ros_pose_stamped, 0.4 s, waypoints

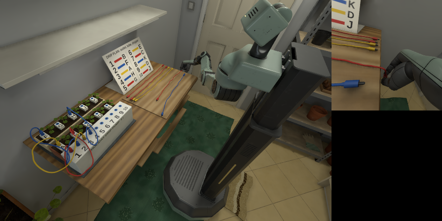R 504 -609 772, 17 30 -94, 93 -36 5, 0, tips 20 42 148, 21 70 150, 8 53 81, -14 49 72. Base. Camera 88 675 1613, 27 -64 -72, -88 -47 9
pose: {position: {x: 0.5040, y: -0.6085, z: 0.7724}, orientation: {x: -0.809, y: -0.562, z: -0.156, w: 0.075}}
gripper: {position: 0.0004}
thumb: {thumb_x: 0.0195, thumb_y: 0.0421, thumb_z: 0.1485}
index: {index_x: 0.0214, index_y: 0.0703, index_z: 0.1500}
middle: {middle_x: 0.0084, middle_y: 0.0528, middle_z: 0.0805}
ring: {ring_x: -0.0138, ring_y: 0.0492, ring_z: 0.0720}
base: {forward: 0.0000, left: 0.0000, turn_left: 0.000}

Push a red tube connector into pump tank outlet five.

pose: {position: {x: 0.5039, y: -0.6100, z: 0.8079}, orientation: {x: -0.809, y: -0.562, z: -0.157, w: 0.075}}
gripper: {position: 0.0000}
thumb: {thumb_x: 0.0205, thumb_y: 0.0561, thumb_z: 0.1445}
index: {index_x: 0.0235, index_y: 0.0573, index_z: 0.1460}
middle: {middle_x: 0.0085, middle_y: 0.0538, middle_z: 0.0762}
ring: {ring_x: -0.0138, ring_y: 0.0508, ring_z: 0.0679}
base: {forward: -0.0001, left: 0.0000, turn_left: 0.000}
